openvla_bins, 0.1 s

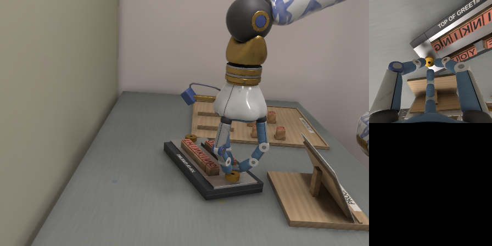R 88 72 702, -6 95 32, 65 -20 73, 20, tips 0 -19 145, 15 9 145, -15 9 145. Base. Camera 347, 6 -94 -32

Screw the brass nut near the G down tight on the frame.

128 128 128 131 87 114 54 128 128 128 128 128 128 128 128 128 128 128 128
